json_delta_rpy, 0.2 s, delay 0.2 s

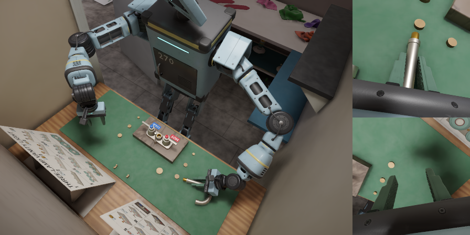R 526 -130 199, 0 0 -100, 71 -70 0, 50. L 428 382 28, 26 -73 -63, -94 -34 0, 20. Base. Camera 812 447 1058, -51 -28 -81, -57 82 7

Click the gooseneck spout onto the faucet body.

{"left": {"position": {"x": -1.3, "y": -3.2, "z": 17.9}, "rotation": {"roll": 0.3, "pitch": 0.0, "yaw": -1.3}, "grip": 0.00}}
